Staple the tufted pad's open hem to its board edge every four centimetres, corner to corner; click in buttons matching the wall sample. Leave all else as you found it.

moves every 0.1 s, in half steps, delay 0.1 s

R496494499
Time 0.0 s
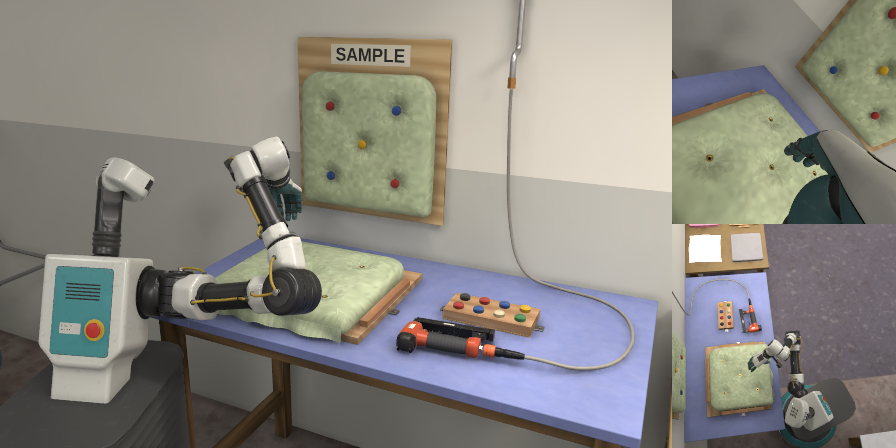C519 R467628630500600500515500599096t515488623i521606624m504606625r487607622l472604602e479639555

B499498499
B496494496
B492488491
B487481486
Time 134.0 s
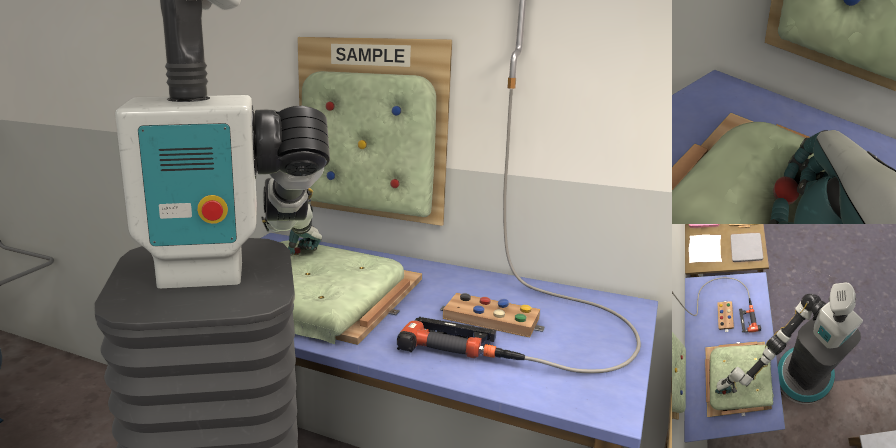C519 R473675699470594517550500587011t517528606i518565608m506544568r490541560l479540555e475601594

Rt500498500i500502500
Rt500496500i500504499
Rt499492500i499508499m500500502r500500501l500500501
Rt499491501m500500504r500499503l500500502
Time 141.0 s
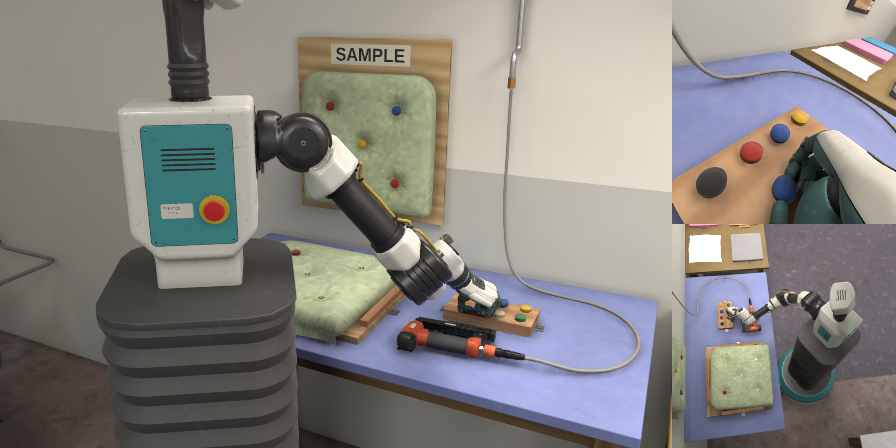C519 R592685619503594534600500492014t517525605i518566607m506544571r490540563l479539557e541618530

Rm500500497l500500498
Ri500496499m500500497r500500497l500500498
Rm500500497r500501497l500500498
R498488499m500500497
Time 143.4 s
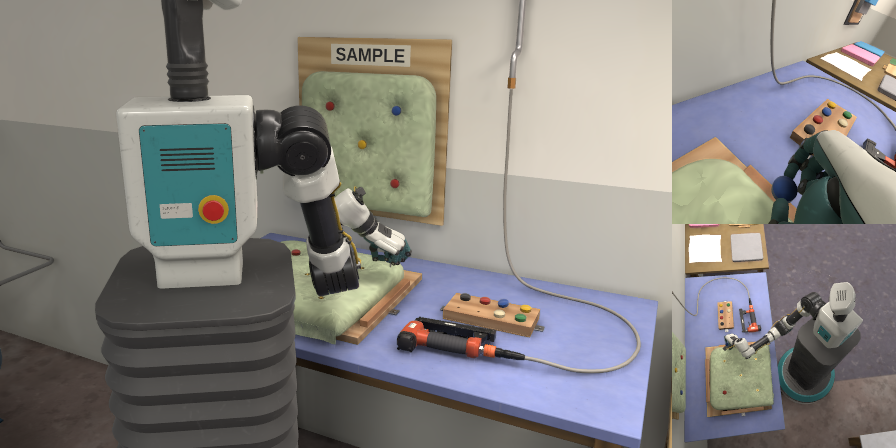C519 R535664655505594533599500485012t517528606i518564608m506544567r490542560l478541555e495628564

R420502547
R440502533500502500500
R464500521500502500500
R484498508
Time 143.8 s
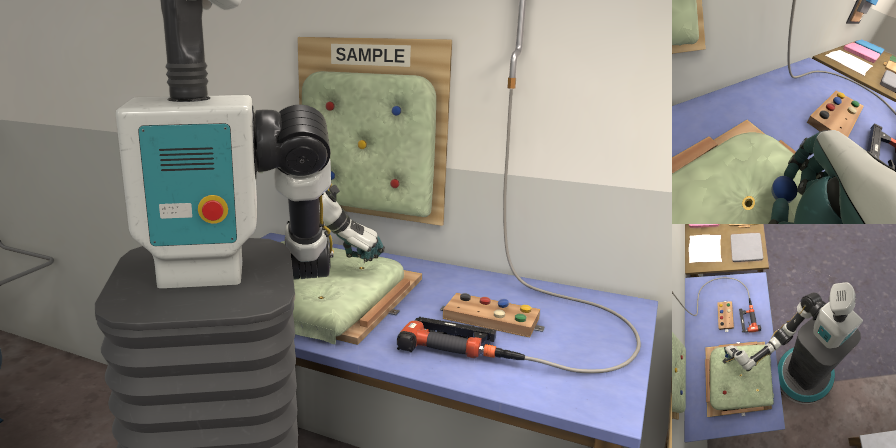C519 R520665664506594533599499483012t517528606i518564608m506544567r490542560l478541555e485624572

hold
hold
hold
hold
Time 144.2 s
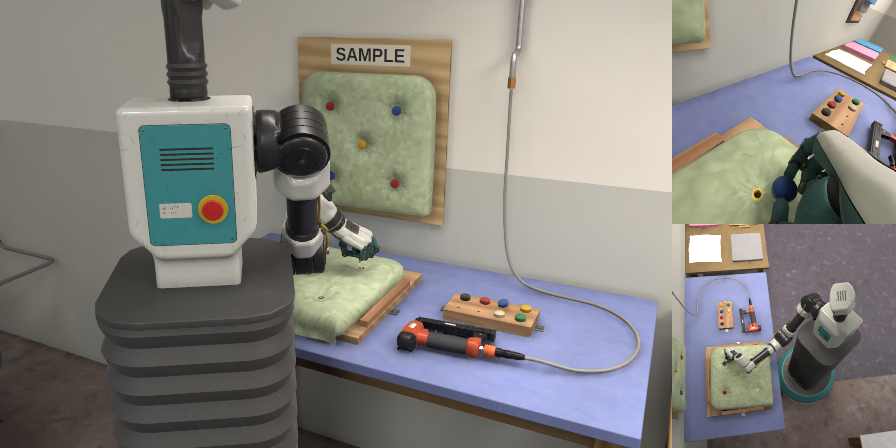C519 R519665665506594534599500483012t517528606i518564608m506544567r490542560l478541555e485624572

hold
R500498497
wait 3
R501498506
R502500514
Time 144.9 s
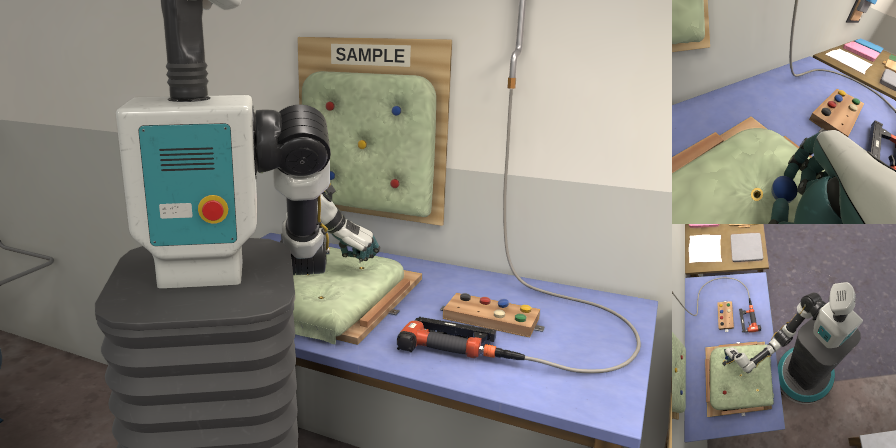C519 R519665665506594534599500483012t517528606i518564608m506544567r490542560l478541555e485624573

R504504525
R504510528
R503516522
R502522511
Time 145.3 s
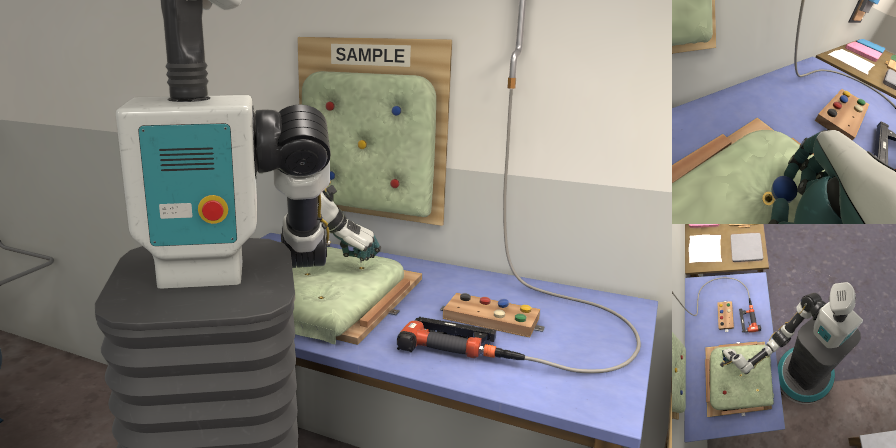C519 R521668670506594534599500483012t517528606i518564608m506544567r490542560l478541555e485620578

R500524500
R498522499
R498520499
R498516499
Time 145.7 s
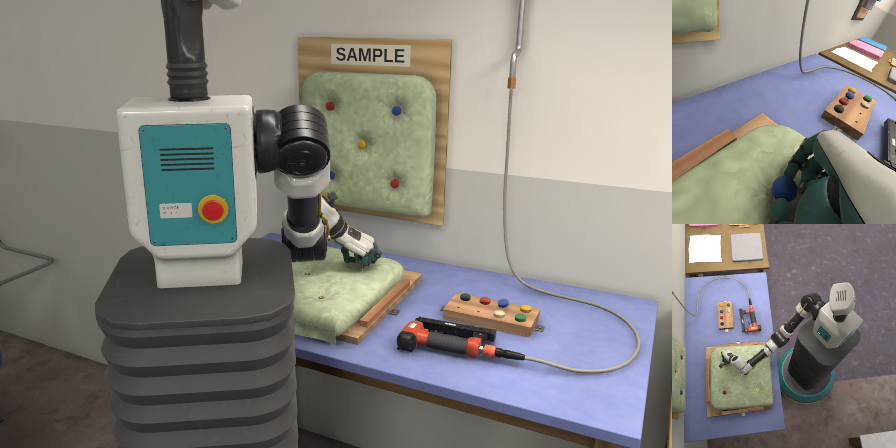C519 R521673671506594534599500483012t517528606i518564608m506544567r490542560l478541555e485619579

hold
hold
hold
hold
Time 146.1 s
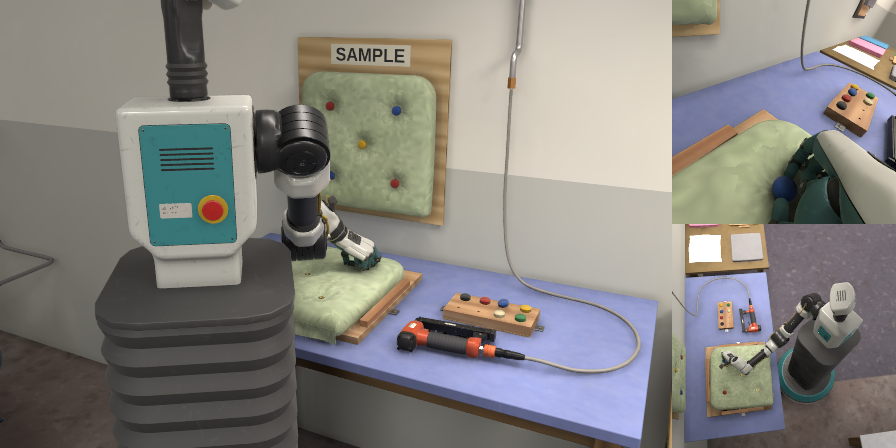C519 R521675671506594534599500483012t517528606i518564608m506544567r490542560l478541555e485619579

Rt499500500i500498499
Rt499500500i500499500
Rt500498500i500502500
Rt500495501i500504500
Rt499492501i499508499m500500502r500500501l500499501
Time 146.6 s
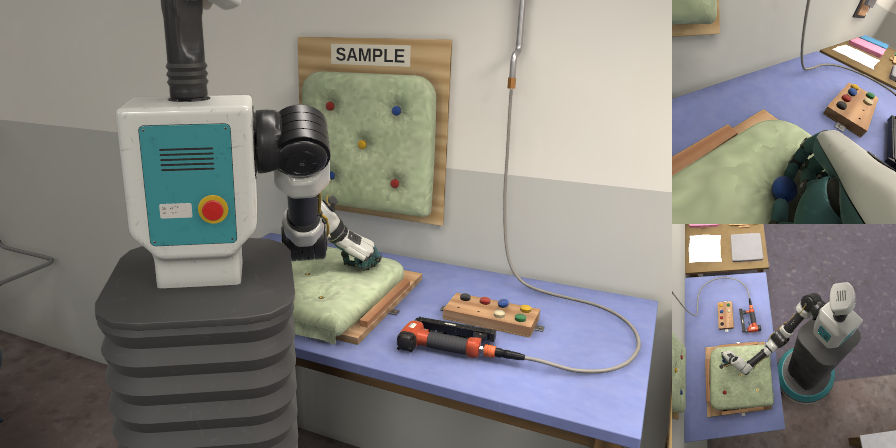C519 R521675671506594534599500483013t517527606i517566608m506544567r490542560l478541555e485619579

Rt499491501i499508499m500499504r500499503l500500502
Rt498491501i499505500m500499505r500498503l500500502
Rt498493500m500499504r500499503l500500502
R496494499m500500503r500500502l500500502
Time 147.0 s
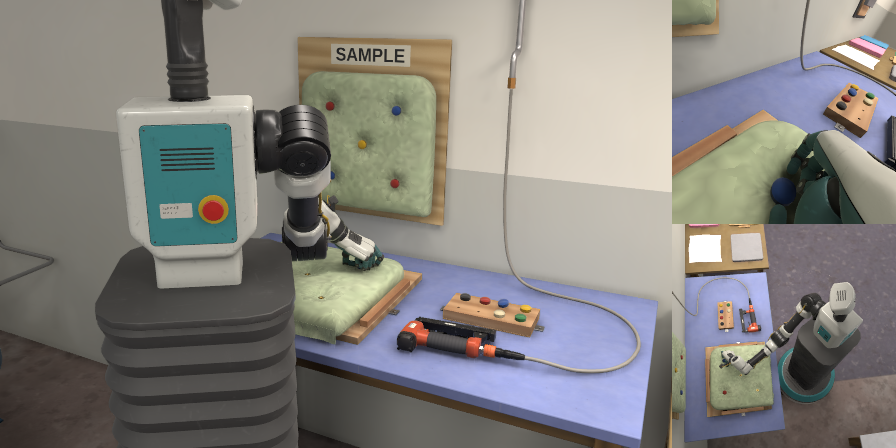C519 R521675671506594534599500483024t517520607i517573607m506543572r490540563l478540557e485619579

R496486499t499500499i500499500r500500502l501499503
R487478500500498503500t500504499i500496499m500500499r500501500l501499500
R473472502503496510500t501506499i501496499m500500497r500500497l501500498
R465478504502496514500r500500497
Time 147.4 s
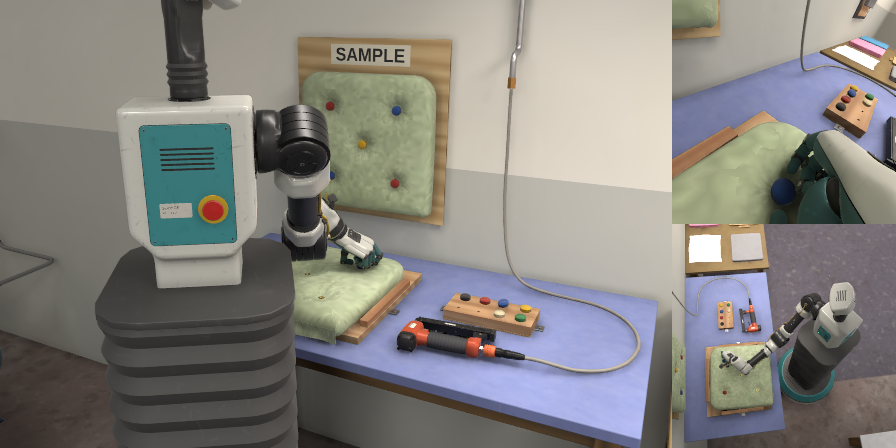C519 R519672671504594534599502484022t516520606i517571607m506543573r490541565l479539558e484620579

R469494504503496512500t501500501i500503501m500500502r500500502l500500502
R480510503501496508500i499503501r500500502l500499503
R490518500
R497520498r500500501
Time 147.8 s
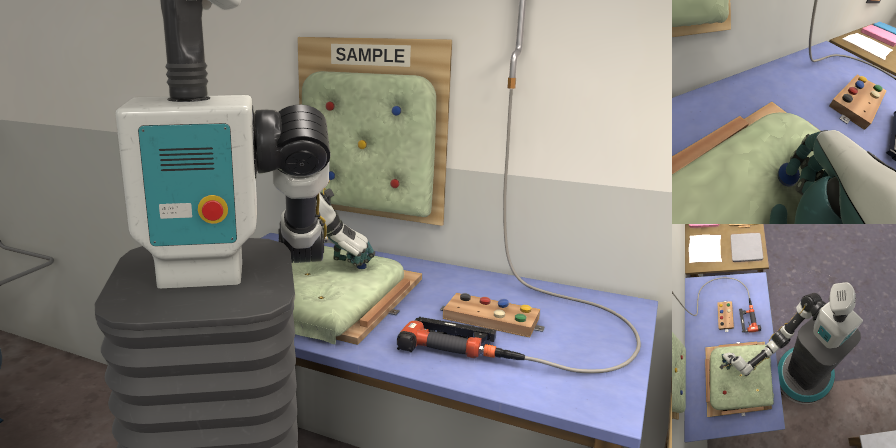C519 R514672672496593535599509487021t517521607i517572607m506543574r490540565l479539559e483620579

R497526498
R497526498i499502502
Ri499502503
R494524498
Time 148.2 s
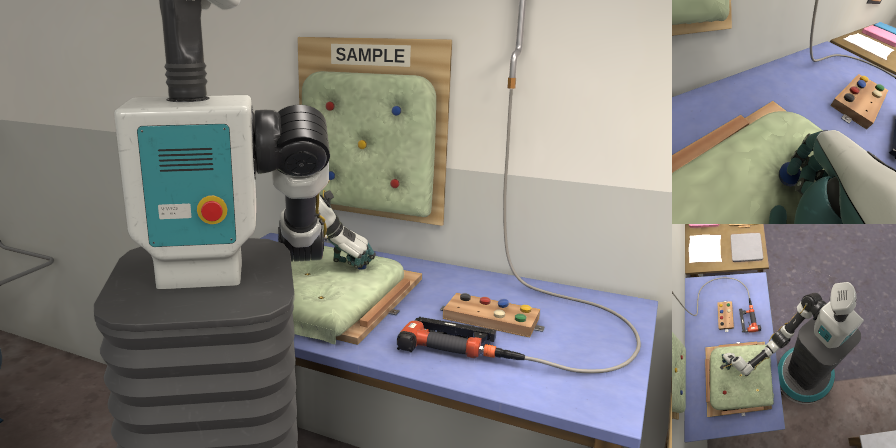C519 R515673672497593536599508487021t517521607i517571604m506543574r490540566l479539560e483619579

hold
hold
R492510497i499503505
R495492496i499504505
R502462494i499504506
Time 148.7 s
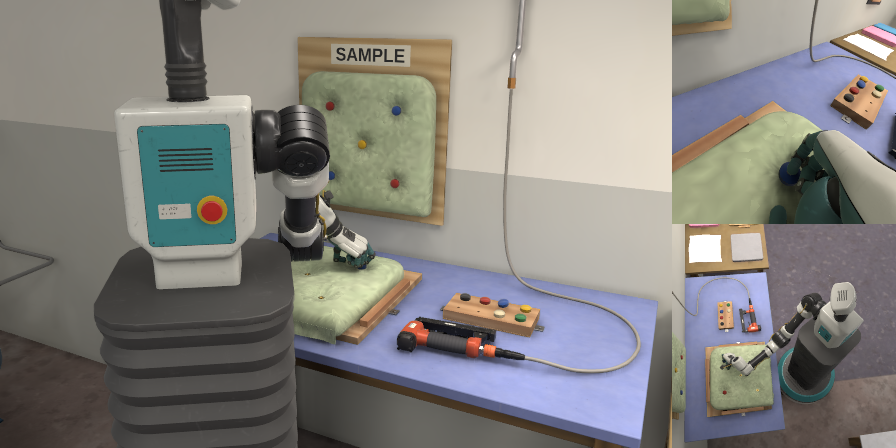C519 R514672672497594535599508487022t517521607i517572607m506543574r490540566l479539560e483620579

R517434488i498505505
R549430474502498501500i500501501
R578456456501496498500i500498498
R598480449500494497500i501497497
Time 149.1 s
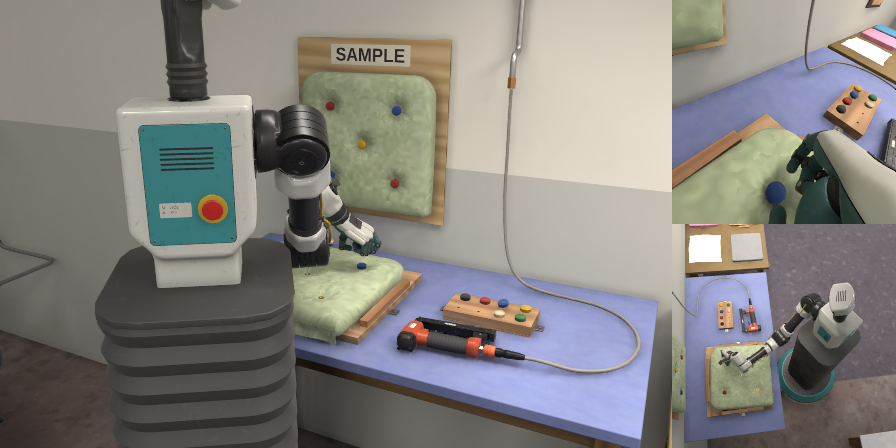C519 R523662668496593535599509488023t517521607i516575610m506543574r490540566l479539560e490623574

R604494448500494497500
R603500450500496497500i500499499
R601502449500496497500
R601500449500494497500
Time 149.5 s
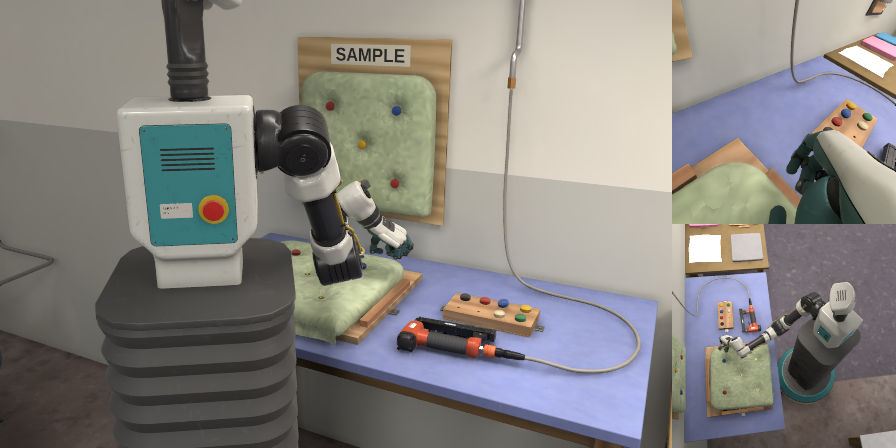C519 R544662658496594535599507492022t517521607i516573608m506543574r490540566l479539560e507626564

R604500448501494496500
R602500447501496496500
R602502447500496497500
R601502449500494497500
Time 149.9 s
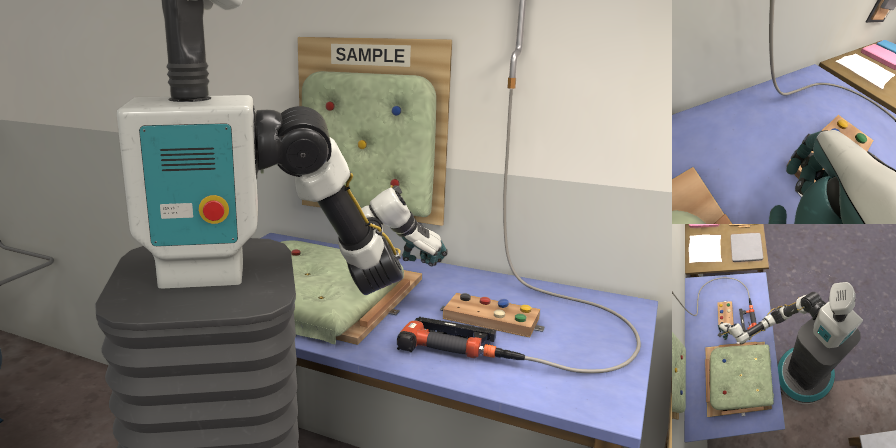C519 R566663647497594535600505495022t517521607i516573608m506543574r490540566l479539560e526624552

R603500450500494497500
R601500449500496497500
R601500449500496497500
R601502449500496497500
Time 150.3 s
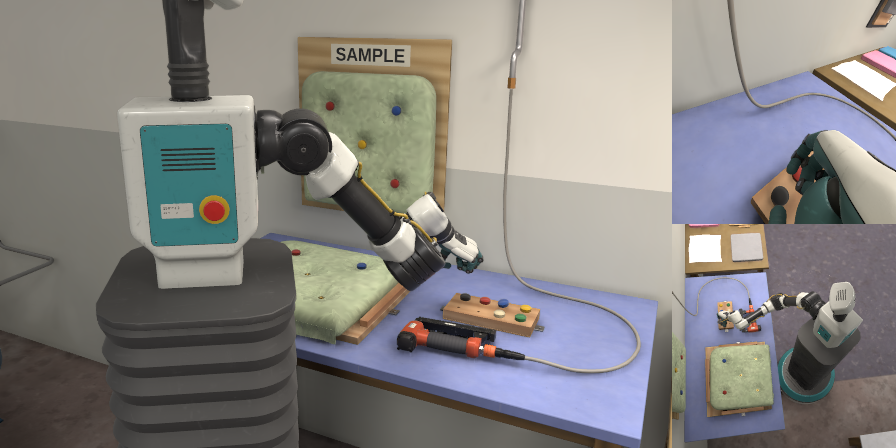C519 R587664637497594534600504499022t517521607i516573608m506543574r490540566l479539560e543614541

R603500450501494496500
R600500450501494496500
R601502449500496497500
R598512449500496497500
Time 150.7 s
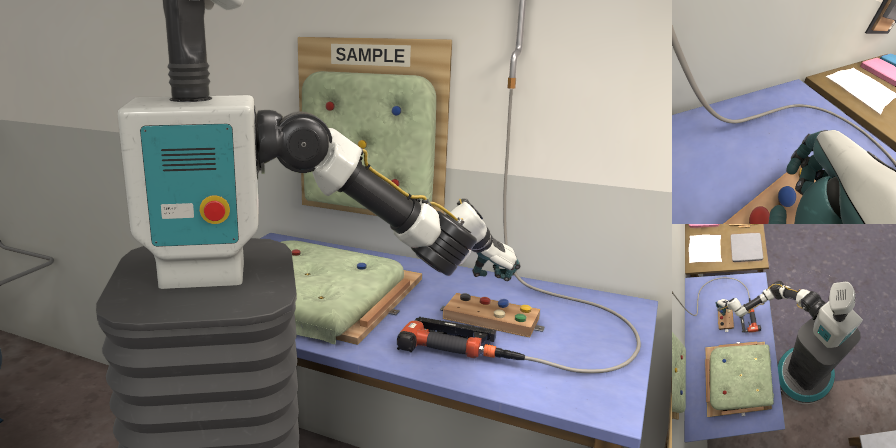C519 R609665627497594534600502503022t517521607i516573608m506543574r490540566l479539560e554603535

R589524455500496497500
R561554468
R529576484
R502576497
